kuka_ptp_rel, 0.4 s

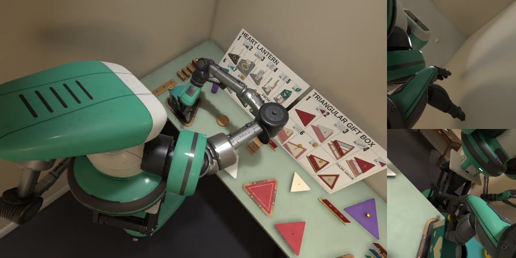R joints 104 53 -103 110 128 -90 -104, 345 -158 131, -2 1 -100, -92 38 2, 13, tips 16 28 106, 21 67 109, 6 45 71, -10 42 63, -22 40 57. L joints -54 14 1 132 20 87 -73, 223 304 240, 53 65 54, 3 62 -78, 96, tips 15 12 123, 21 -106 124, 4 -106 125, -13 -107 122, -28 -104 102. Torso joints 240. Base. Camera -99 -195 945, 40 0 -92, 22 -97 10

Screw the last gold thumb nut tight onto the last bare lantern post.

R: GRIP(2.3)
R: SET_thumb({thumb_x -1.8, thumb_y 6.9, thumb_z -0.7})
R: SET_index({index_x 2.6, index_y -8.0, index_z -1.6})
